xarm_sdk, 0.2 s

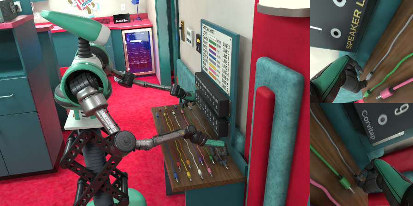R 613 -312 817, 25 -41 -88, 97 11 23, 0, tips 14 37 124, 16 59 125, 7 44 67, -10 41 60, -21 40 54. L 604 301 838, 6 56 -83, -100 -2 -8, 12, tips 15 -28 125, 15 -65 126, 6 -43 74, -10 -40 66, -22 -39 59. Base. Camera 217 -1347 1638, 8 91 -41, 99 -13 -8
right.set_servo_cartesian([612.8, -312.1, 817.2, 165.5, 25.2, 90.1])
right.set_gripper_position(0)
right.move_thumb(14.3, 36.9, 124.1)
right.move_index(15.7, 59.0, 125.5)
right.move_middle(6.5, 43.9, 67.1)
right.move_ring(-9.7, 41.0, 59.9)
right.move_little(-21.3, 40.0, 54.1)
left.set_servo_cartesian([603.7, 300.9, 838.4, -174.2, 33.8, -85.9])
left.set_gripper_position(105)
left.move_thumb(14.9, -27.6, 124.6)
left.move_index(15.5, -65.5, 125.6)
left.move_middle(6.2, -43.4, 74.0)
left.move_ring(-10.1, -40.4, 65.7)
left.move_little(-21.7, -39.0, 59.4)
base.move(0.0, 0.0, 0.0)

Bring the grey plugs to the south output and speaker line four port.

right.set_servo_cartesian([598.1, -312.5, 817.0, 165.7, 25.2, 90.2])
right.set_gripper_position(2)
right.move_thumb(15.6, 44.1, 122.0)
right.move_index(16.9, 51.5, 123.2)
right.move_middle(6.4, 43.7, 66.8)
right.move_ring(-9.9, 40.8, 60.2)
right.move_little(-20.9, 40.1, 54.1)
left.set_servo_cartesian([603.7, 300.8, 838.4, -174.2, 33.8, -85.9])
left.set_gripper_position(101)
left.move_thumb(15.2, -27.9, 123.9)
left.move_index(14.9, -65.4, 124.9)
left.move_middle(6.2, -43.3, 74.0)
left.move_ring(-10.1, -40.4, 65.8)
left.move_little(-21.5, -39.0, 59.4)
base.move(-0.1, -0.1, 0.0)
